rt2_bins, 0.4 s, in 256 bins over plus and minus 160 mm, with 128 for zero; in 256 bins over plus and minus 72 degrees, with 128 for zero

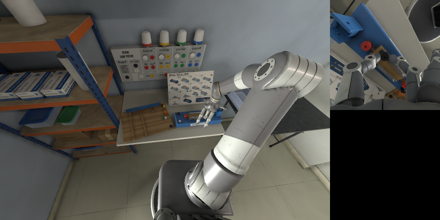R 547 -169 950, 1 0 -100, -83 56 0, 23, tips 0 -25 176, 30 123 159, 0 22 178, -30 124 157. Base. Camera 15 158 1684, 61 1 -79, 2 -100 0

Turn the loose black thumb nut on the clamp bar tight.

0 128 128 128 128 128 57 250 128 137 124 128 122 133 128 115 122 128 123 133 128 128 128
